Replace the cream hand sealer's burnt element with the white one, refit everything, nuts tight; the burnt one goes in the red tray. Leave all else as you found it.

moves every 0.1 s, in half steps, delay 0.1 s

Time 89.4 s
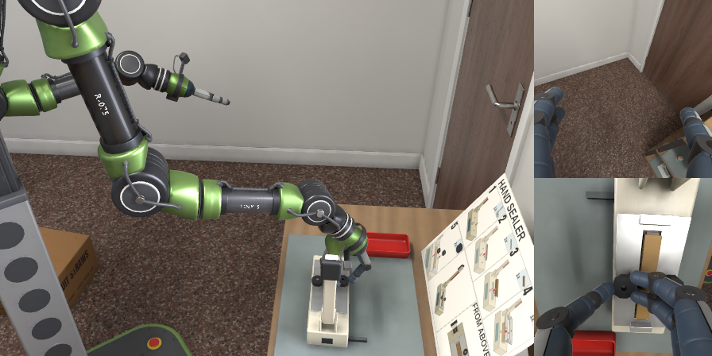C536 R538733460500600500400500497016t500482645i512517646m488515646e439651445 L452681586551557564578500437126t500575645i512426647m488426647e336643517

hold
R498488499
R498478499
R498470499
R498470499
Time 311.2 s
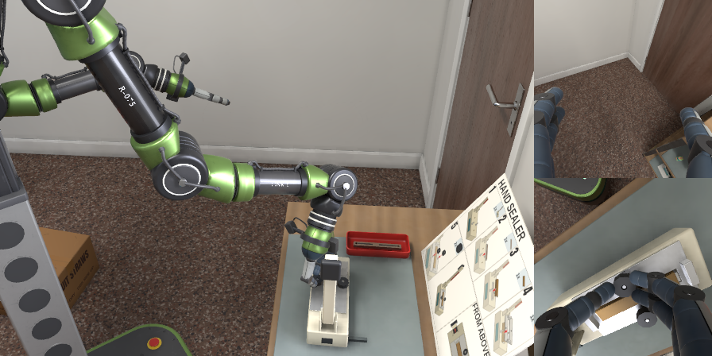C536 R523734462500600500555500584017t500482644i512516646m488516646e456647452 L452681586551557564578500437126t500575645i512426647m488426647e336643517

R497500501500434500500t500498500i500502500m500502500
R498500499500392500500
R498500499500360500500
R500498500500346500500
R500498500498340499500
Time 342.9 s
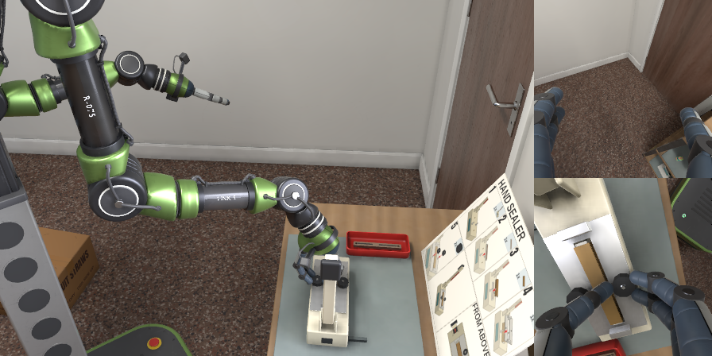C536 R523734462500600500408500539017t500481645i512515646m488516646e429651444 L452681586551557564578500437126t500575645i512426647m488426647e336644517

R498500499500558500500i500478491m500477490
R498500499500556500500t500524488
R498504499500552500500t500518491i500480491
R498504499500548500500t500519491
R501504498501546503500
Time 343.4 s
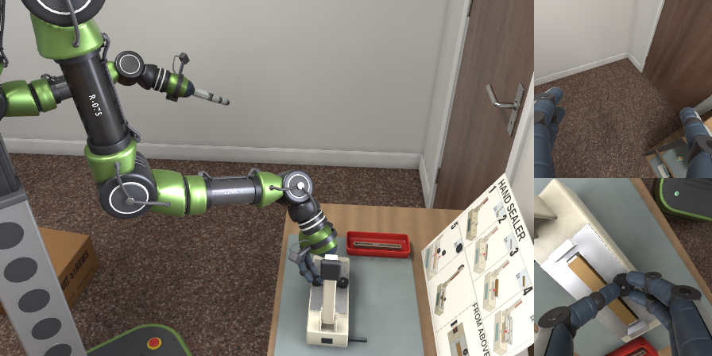C536 R523734462501600500428501569008t500488641i512512646m488513646e434651446 L452681586551557564578500437126t500575645i512426647m488426647e336644517

R499504497501546503500
R499504497501546503500
R499504497500546500500
R499504497500546500500
R499504497500546500500
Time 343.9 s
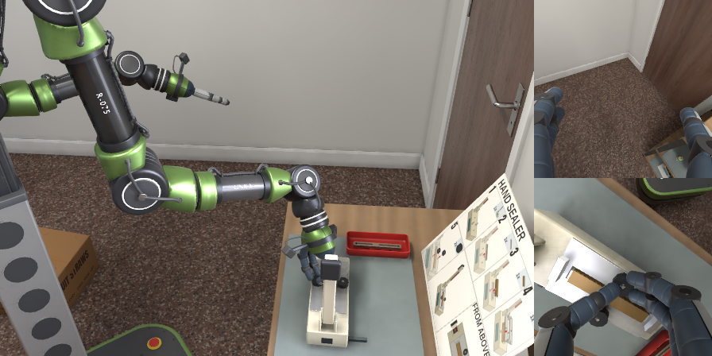C536 R523734462501600500452501588008t500488642i512512646m488513646e439651448 L452681586551557564578500437126t500575645i512426647m488426647e336644517

R499504497501546503500
R499504497501544503500
R499504497501544503500
R499504497502544501500
R499504497500546500500
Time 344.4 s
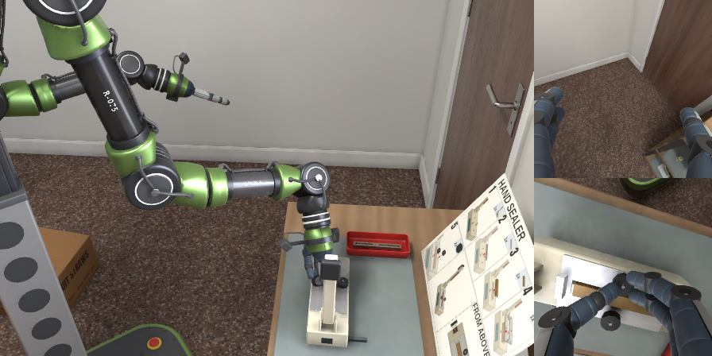C536 R523734462500600500480501598008t500488642i512512646m488513646e444650450 L452681586551557564578500437126t500575645i512426647m488426647e336644517

R497504497500546500500
R497504497500546500500
R497504497502546501500
R497504497502546501500
R497504497502546501500
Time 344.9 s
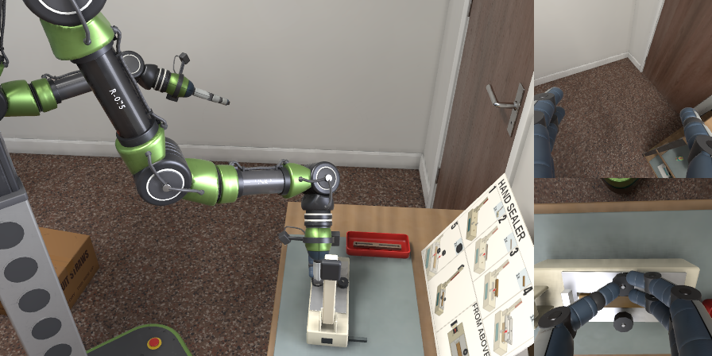C536 R523734462501600499510501599008t500488642i512512646m488513646e449649451 L452681586551557564578500437126t500575645i512426647m488426647e336644517

R497504497502546501500
R497504497502546501500
R497504497502544501500
R497504497502536501500
R497506497500528500500
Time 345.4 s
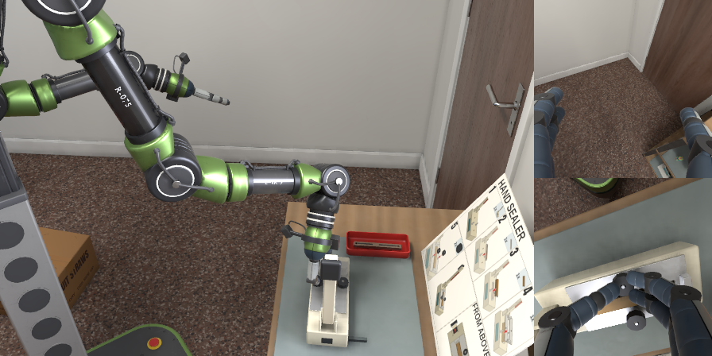C536 R523734462500600500539500592008t500488642i512512646m488513646e454647452 L452681586551557564578500437126t500575645i512426647m488426647e336644517

R497506497500522500500
R497506497500520500500
R497506497502518501500
R497506497502516501500
hold
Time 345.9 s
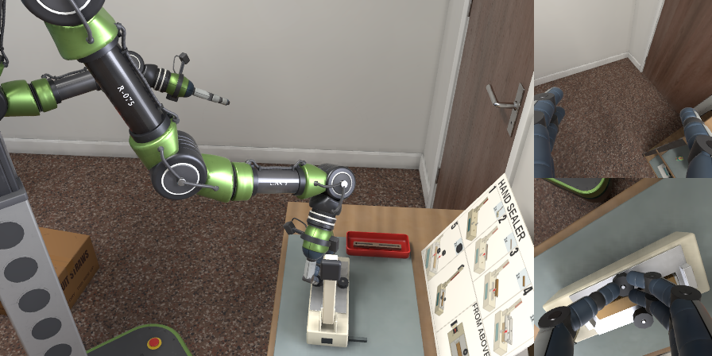C536 R523734462500600499551500586008t500488642i512512646m488513646e456647453 L452681586551557564578500437126t500575645i512426647m488426647e336644517

hold
hold
hold
R498500499500500500500
hold
hold
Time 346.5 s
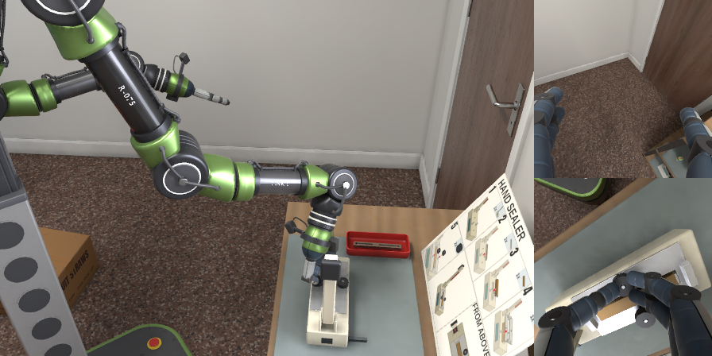C536 R523734462500600499553500585008t500488642i512512646m488513646e456647453 L452681586551557564578500437126t500575645i512426647m488426647e336644517

R499500497
R498498499500500500500
hold
hold
hold
R498500499t500519490i500482491m500482491
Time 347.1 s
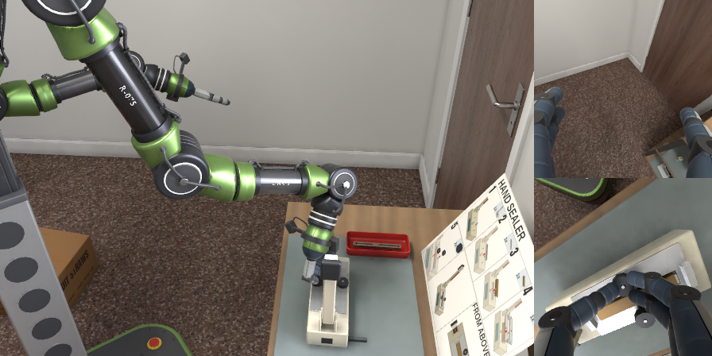C536 R523734462500600499553501585008t500488642i512512646m488513646e456647453 L452681586551557564578500437126t500575645i512426647m488426647e336643517

R497502497501502498500t500506497i500494496m500494496
R497504497503504499500t500484503i500516501m500515501
Rt500470503i500529501m500529501
Rt500465503i500532501m500531501
Rt500476501i500520500m500520500
Rt500492500m500508500
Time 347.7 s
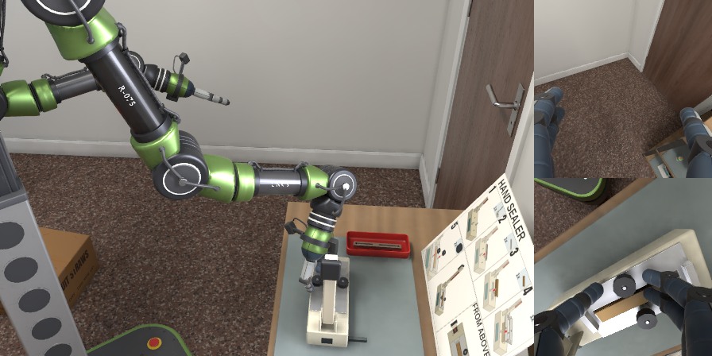C536 R523734462500600500554500584063t500459645i512539647m488539647e456647452 L452681586551557564578500437126t500575645i512426647m488426647e336643517

Ri500502500
R498496499
R496482501499498496500t500501500
R496464501497494491500
R494442505490488478500
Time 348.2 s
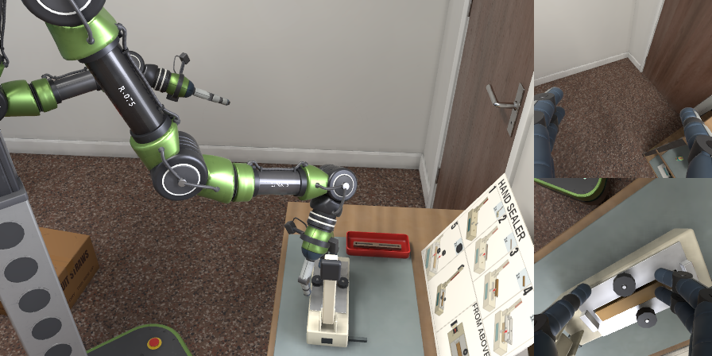C536 R523732462502600500553499585071t500455645i512543646m488543647e454647452 L452681586551557564578500437126t500575645i512426647m488426647e336643517

R492426506486480466500
R486424510479474455500
R483428514474468450500
R482440517471468447500
R483450520467466445500
